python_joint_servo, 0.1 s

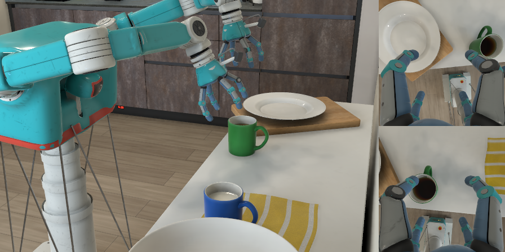R joints 108 33 -82 81 -98 76 22, 587 -32 155, 46 5 -89, -55 -76 -33, 106, tips 0 -60 123, 60 0 124, 0 60 123, -59 0 123. L joints 107 55 -76 84 -82 88 2, 567 192 213, 26 -3 -96, 61 -77 19, 106, tips 0 60 123, 60 0 123, 0 -60 124, -60 0 123. Torso joints 319. Camera 932 -1160 572, -35 86 -37, 93 36 -2
right.servo_j([1.892, 0.583, -1.429, 1.412, -1.706, 1.325, 0.388])
right.gripper.move(0.106)
right.move_thumb(0.000, -0.060, 0.123)
right.move_index(0.060, 0.000, 0.124)
right.move_middle(0.000, 0.060, 0.123)
right.move_ring(-0.059, 0.000, 0.123)
left.servo_j([1.870, 0.956, -1.329, 1.470, -1.435, 1.537, 0.042])
left.gripper.move(0.106)
left.move_thumb(0.000, 0.060, 0.123)
left.move_index(0.060, 0.000, 0.123)
left.move_middle(0.000, -0.060, 0.124)
left.move_ring(-0.060, 0.000, 0.123)
torso.move(0.319)

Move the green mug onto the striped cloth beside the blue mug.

right.servo_j([1.896, 0.472, -1.432, 1.287, -1.707, 1.321, 0.373])
right.move_index(0.060, 0.000, 0.123)
left.servo_j([1.845, 1.036, -1.315, 1.521, -1.427, 1.535, -0.015])
left.gripper.move(0.107)
